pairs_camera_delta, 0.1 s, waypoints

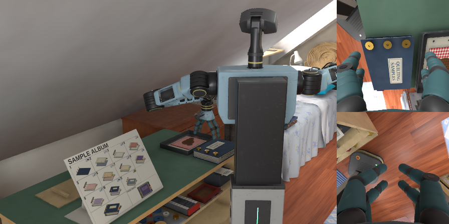R 624 82 2109, 3 96 29, 93 -13 33, 20, tips 19 -18 131, 19 18 131, -19 18 131, -19 -18 131. L 205 116 2027, 3 96 29, -71 -18 68, 112, tips 19 66 131, 19 -66 131, -19 -66 131, -19 66 131. Base. Camera 850, -3 -96 -29

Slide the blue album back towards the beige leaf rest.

R: position x=-1 y=+0 z=+0 rotation rx=+0.0 ry=-0.1 rz=-0.2 grip=+1 thumb thumb_x=+0 thumb_y=+0 thumb_z=+0 index index_x=+0 index_y=+0 index_z=+0 middle middle_x=+0 middle_y=+0 middle_z=+0 ring ring_x=+0 ring_y=+0 ring_z=+0 | L: position x=+22 y=-2 z=+0 rotation rx=+0.2 ry=-3.1 rz=-1.3 middle middle_x=+0 middle_y=+0 middle_z=+0 | base forward=+0 left=+0 turn_left=+0.0
